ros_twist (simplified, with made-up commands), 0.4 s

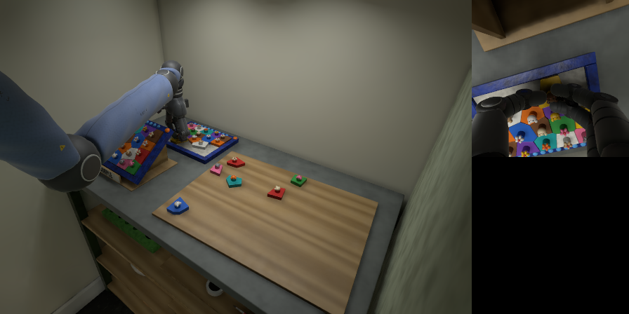R 878 -240 30, 0 -1 -100, 68 74 0, 4, tips 0 -17 158, 15 10 160, -15 10 160. Base. Camera -20 -671 563, 82 18 -54, 23 -97 2

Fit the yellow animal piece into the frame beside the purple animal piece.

twist: {linear: {x: 0.002, y: 0.000, z: -0.009}, angular: {x: 0.00, y: 0.00, z: 0.00}}
gripper: {position: 0.000}
thumb: {thumb_x: 0.000, thumb_y: 0.000, thumb_z: 0.000}
index: {index_x: 0.000, index_y: 0.000, index_z: 0.000}
middle: {middle_x: 0.000, middle_y: 0.000, middle_z: 0.000}
cmd_vel: {linear: {x: 0.000, y: 0.000}, angular: {z: 0.000}}
